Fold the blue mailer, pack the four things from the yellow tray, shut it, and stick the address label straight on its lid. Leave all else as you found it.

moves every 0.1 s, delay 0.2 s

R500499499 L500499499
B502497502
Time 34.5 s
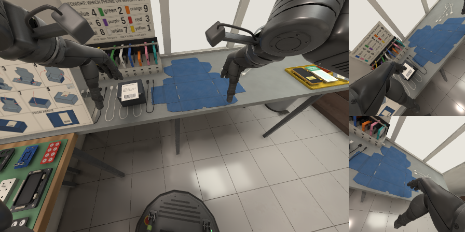C553 R541562326500600500515500599096t515488623i521606624m504606625r487607622l472604602e608534273 L454552316500600500486500401096t515512623i521394624m504394625r487393622l472396602e377532278 E507540

B506490506
L502499499 B511479512
B517468518
R505500500 B523458523
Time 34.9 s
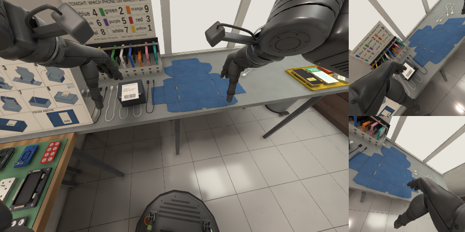C553 R541561326500600500515500599096t515488623i521606624m504606625r487607622l472604602e608535272 L454552316500600500486500401096t515512623i521394624m504394625r487393622l472396602e378532279 E507540

B528451527
B531445531
B533442534
B535440535
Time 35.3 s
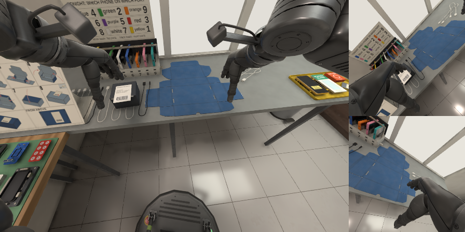C553 R541562327500600500515500599096t515488623i521606624m504606625r487607622l472604602e606535271 L454552316500600500486500401096t515512623i521394624m504394625r487393622l472396602e376532279 E507540

B535439535
B534441534
B531445531
B528451528
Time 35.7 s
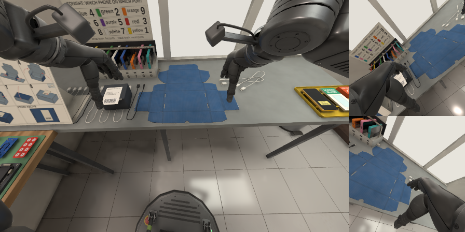C553 R541562326500600500515500599096t515488623i521606624m504606625r487607622l472604602e605534270 L454552316500600500486500401096t515512623i521394624m504394625r487393622l472396602e375532279 E507540

B523459524
B518468519
B512477513
B507487507
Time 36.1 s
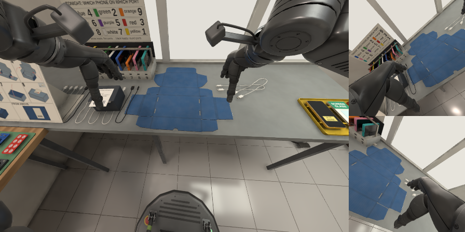C553 R541562326500600500515500599096t515488623i521606624m504606625r487607622l472604602e606534271 L454552316500600500486500401096t515512623i521394624m504394625r487393622l472396602e375532278 E507540

hold
hold
hold
hold
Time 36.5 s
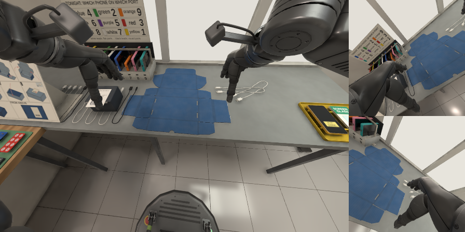C553 R541561326500600500515500599096t515488623i521606624m504606625r487607622l472604602e607534273 L454552316500600500486500401096t515512623i521394624m504394625r487393622l472396602e377532278 E507540

hold
hold
hold
hold
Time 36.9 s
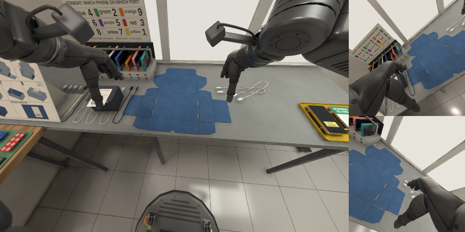C553 R541562326500600500515500599096t515488623i521606624m504606625r487607622l472604602e608534273 L454552316500600500486500401096t515512623i521394624m504394625r487393622l472396602e377532278 E507540

E497500
E478500
E448500
E415500
E396500
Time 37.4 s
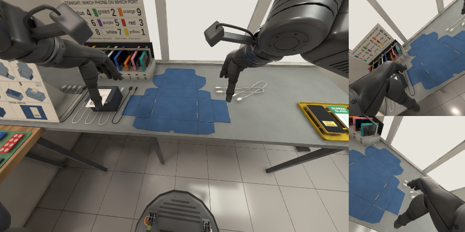C553 R539562327500600500513500599096t515488623i521606624m504606625r487607622l472604602e607534275 L452552315500600500487500401096t515512623i521394624m504394625r487393622l472396602e377532276 E506540

E398500
E421500
hold
hold
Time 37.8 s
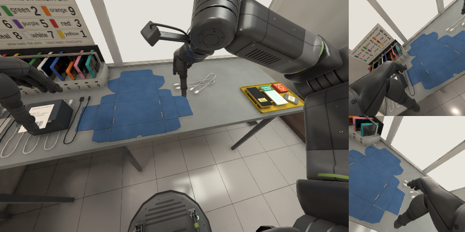C553 R503562335500600500478500597096t515488623i521606624m504606625r487607622l472604602e585535310 L425552294500600500523500403096t515512623i521394624m504394625r487393622l472396602e368532231 E485540

hold
hold
hold
hold
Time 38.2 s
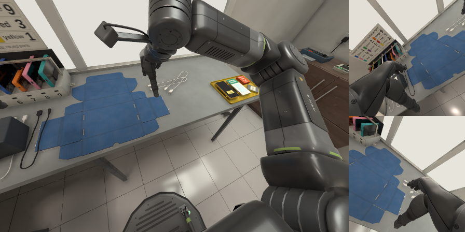C552 R486562335500600500463500593096t515488623i521606624m504606625r487607622l472604602e571535323 L416553282500600500538500407096t515512623i521394624m504394625r487393622l472396602e370533210 E476540

hold
Lm500501500
Li498500500m500515500r500508501l500501501
Li496500500m500547485r500538496l502520507
Li495500500m501555465r502563471l505552498
Lm502542453r502554450l507563471
Li498500500m502518464r502527451l505542452
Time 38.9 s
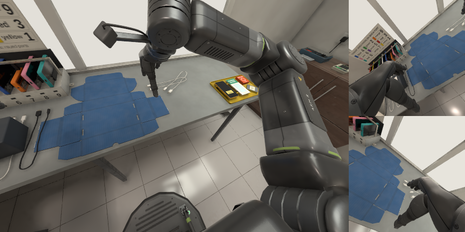C552 R486562335500600500463500593096t515488623i521606624m504606625r487607622l472604602e571535323 L416553281500600500538500407093t515512623i519394624m504414624r487406623l472400605e370533210 E476540

Lr501505472
Ll500500482
hold
R495502499500499501500 L498503504501504500500t500495501i500505501m500500499r500500499l501500498
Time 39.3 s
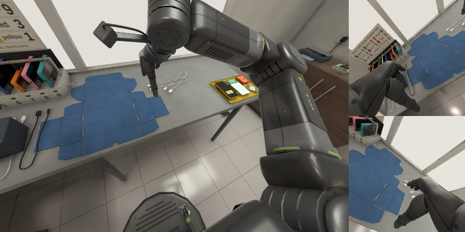C552 R486562335500600500463500593096t515488623i521606624m504606625r487607622l472604602e571535323 L416553281500600500538500407072t515512623i516395624m506456576r490460569l478462565e370533210 E476540

R485508499499497502500 L492511513502512500500t500489501i500511501
R475514499499496503500 L487519521502519499500t500488501i500511501
R470517499499496503500 L483522525502522499500t500489499i500512496
R470517499499495503500 L484522525503522499500t500489494i500513488
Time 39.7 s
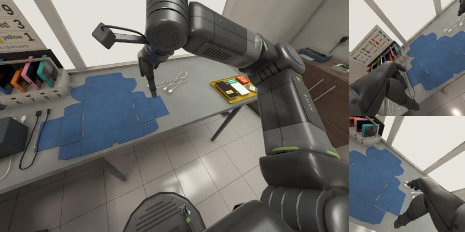C552 R484563335499600499461500592096t515488623i521606624m504606625r487607622l472604602e569536323 L415554283500600501532501405064t515507624i516401625m506456574r490460567l479462560e369535209 E476540

R471516499499495504500 L484521524504522499500t500488486i500514483
R472516499498495504500 L485522524504523499500t501489484i501511487
R471516499499496504500 L485522525503523499500t500491488i500503494
R471516499499496504500e481509502 L485522525503522499500t500495494i500502498
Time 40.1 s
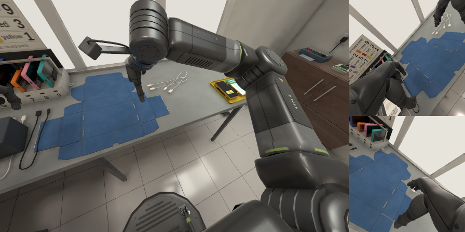C552 R472570335496600497456500590096t515488623i521606624m504606625r487607622l472604602e562540325 L410563293502600503505503400039t516491619i516419614m506456574r490460566l479461560e368542205 E476540

R470516499499495504500 L485522525503522499500i500501499r500500499
R471517499498495504500 L485522525504522499500t500499499e500510512
R471516499499495504500 L485521525504523499500i500501500e501508518
R472516499499495504500 L485521525504523499500
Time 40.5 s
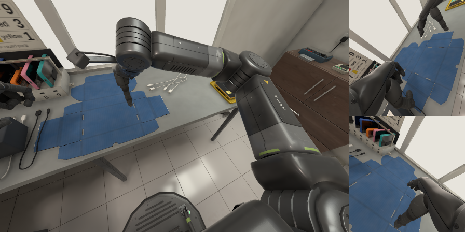C552 R461576335491599495451500587096t515488623i521606624m504606625r487607622l472604602e555543326 L404571303505600505476506403028t516482607i516424607m506456574r490460566l479461560e368547207 E476540

R471516498499495504500 L485522525503523500500
R471516499498495503500 L485521525503522500500
R471517499499496503500 L485521525503523500500
R473518499499496504500 L485521525503523499500
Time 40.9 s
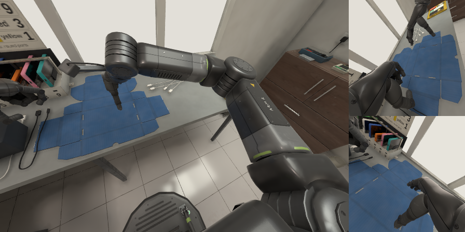C552 R450582334487599493445499583096t515488623i521606624m504606625r487607622l472604602e548548326 L398580312509599507449511414027t516482606i516425607m506456574r490460566l479461560e369550215 E476540

R476521499499496504500 L485522525503523499500
R481523499499497503500 L485522526503522500500
R487526499500498502500e491514497 L485522526503522500500
R493526499 L486525523503520500500
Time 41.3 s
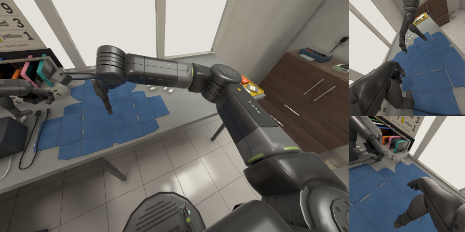C552 R439590334484598490440498580096t515488623i521606624m504606625r487607622l472604602e541554325 L393588322513599507427514433027t516482606i516425607m506456574r490460566l479461560e373556229 E476540

R498524500500499501500 L489530518503517500500
R500521500 L491534514502513500500
R501517499 L495532508501508500500
R501513499 L498525503
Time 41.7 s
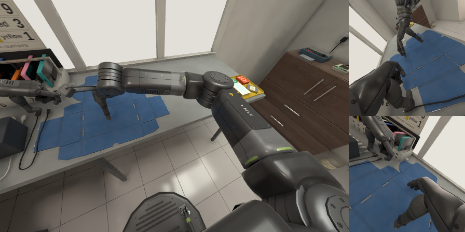C552 R435600334482598489439497579096t515488623i521606624m504606625r487607622l472604602e538559324 L388598331516598507412517455027t516482606i516425607m506456574r490460566l479461560e382559247 E476540

R501507499 L500515499
R501502499
hold
hold
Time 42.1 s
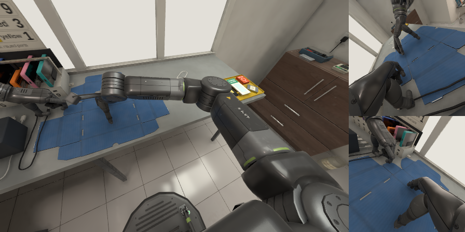C552 R435605334482598489438498579096t515488623i521606624m504606625r487607622l472604602e538562323 L386609333517598506409518462027t516482606i516425607m506456574r490460566l479461560e390562256 E476540

hold
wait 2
R502498499 L503497498
R502497499 L503496497
hold
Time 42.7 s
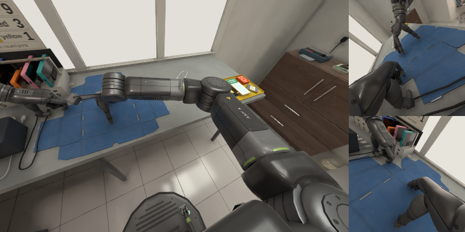C552 R435606334482598489438497579096t515488623i521606624m504606625r487607622l472604602e538563324 L386609333517598507409518461027t516482606i516425607m506456574r490460566l479461560e390562257 E476540

L502498498
hold
hold
R501505499 L502504499501501501500
R501510499500501500500 L501508499
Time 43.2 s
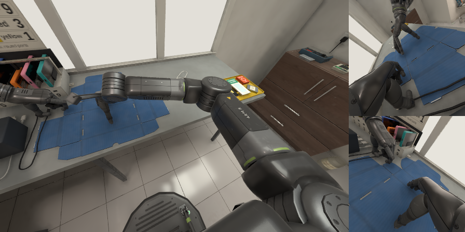C552 R435605334482598489438497579096t515488623i521606624m504606625r487607622l472604602e539562324 L386609333516598507410518461027t516482606i516425607m506456574r490460566l479461560e389562255 E476540

R501511498 L501508498
R502507499
R510506500
R518506502e516501503
